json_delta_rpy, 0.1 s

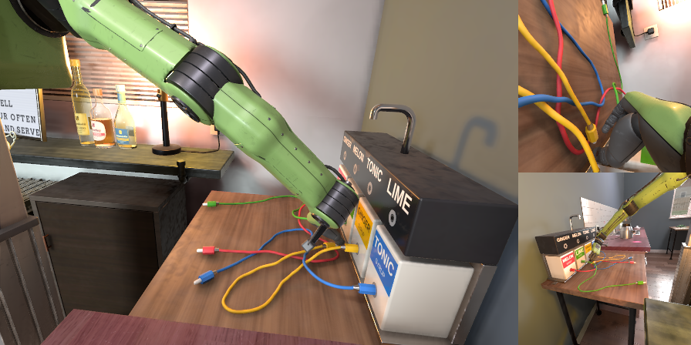R 214 -703 29, 39 -49 -77, 77 64 -2, 15, tips 15 26 124, 15 67 125, 6 44 74, -10 41 66. Base. Camera -375 -671 393, 90 26 -34, 29 -95 5

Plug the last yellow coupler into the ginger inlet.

{"arm": {"position": {"x": -3.3, "y": 3.1, "z": -2.0}, "rotation": {"roll": 0.5, "pitch": -0.2, "yaw": 0.4}, "grip": 0.16}}
